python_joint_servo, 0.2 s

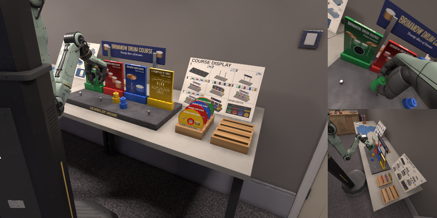R joints 9 -4 142 -13 -102 26, 466 -86 137, 7 9 -99, 77 -64 -1, 21, tips 19 34 148, 31 73 150, 8 75 149, -14 51 67. Torso joints 619. Base. Camera -652 -425 485, 91 -4 -41, -2 -100 4
arm.servo_j([0.161, -0.069, 2.474, -0.233, -1.788, 0.455])
arm.gripper.move(0.021)
arm.move_thumb(0.019, 0.034, 0.148)
arm.move_index(0.031, 0.073, 0.150)
arm.move_middle(0.008, 0.075, 0.149)
arm.move_ring(-0.014, 0.051, 0.067)
torso.move(0.619)
base.move(0.000, 0.000, 0.000)

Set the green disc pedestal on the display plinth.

arm.servo_j([-0.007, -0.042, 2.421, -0.321, -1.792, 0.492])
arm.gripper.move(0.006)
arm.move_thumb(0.021, 0.052, 0.143)
arm.move_index(0.029, 0.063, 0.147)
arm.move_middle(0.008, 0.067, 0.146)
